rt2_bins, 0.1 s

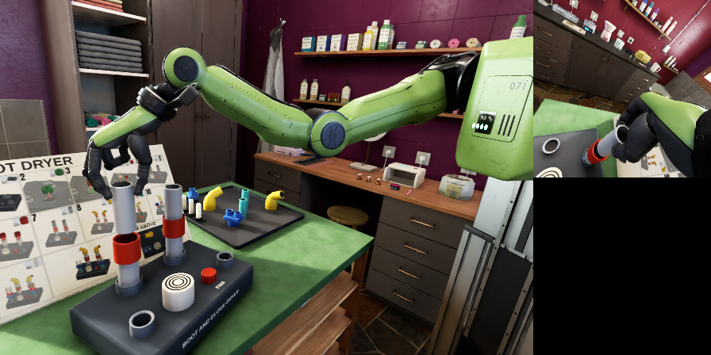R 760 -118 254, 0 0 -100, 100 8 0, 27, tips 14 24 124, 23 66 125, 6 67 125, -10 43 56. Base. Camera 672 380 431, -30 -91 -30, -96 29 7

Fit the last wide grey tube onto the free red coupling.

0 128 128 128 128 128 128 222 128 128 128 128 128 128 128 128 128 128 128 128 128 128 128
